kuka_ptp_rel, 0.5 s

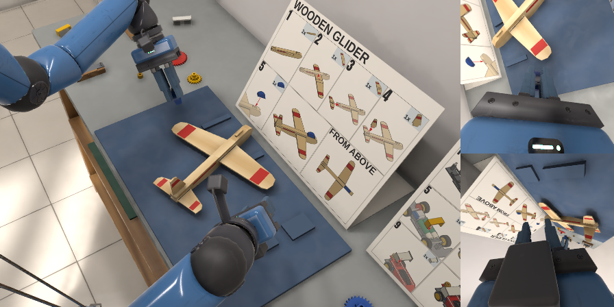R joints -8 -13 115 29 -55 101, 497 -68 131, 65 49 -58, -75 33 -57, 31. L joints 28 23 74 34 -107 36, 531 324 85, 7 -57 -82, -82 43 -37, 14. Torso joints 706. Base. Camera 217 -419 811, 35 55 -76, 85 -53 0

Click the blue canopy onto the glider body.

L: PTP_REL {A1 -7.76, A2 -2.54, A3 8.73, A4 -11.71, A5 1.66, A6 -25.34}
L: GRIP(0.5)
